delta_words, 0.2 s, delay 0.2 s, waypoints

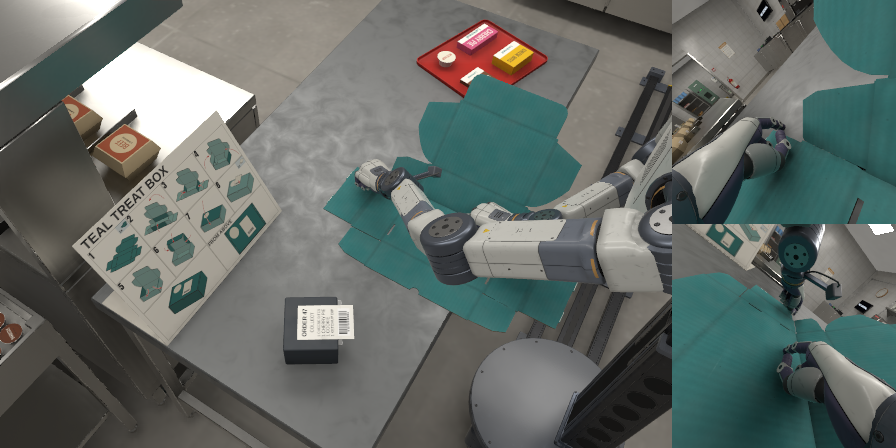R 323 1178 807, -20 96 18, -70 -27 66, 0, tips 33 78 95, 29 112 121, 5 40 64, -10 37 59, -22 37 54. L 97 1176 954, -9 98 19, 43 21 -88, 0, tips 33 -78 95, 30 -111 121, 6 -40 64, -10 -37 59, -22 -37 55. Base. Camera 2010, 0 81 58, 100 0 0

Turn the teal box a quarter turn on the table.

R right 10 down 5 away 23 ccw 8 tipright 1t500500500i499492503m500500500r500500501l500500500 L left 25 down 3 near 25 tipaway 0 open 1t501499500i499502501m500500501r500500500l501501501 B500501500
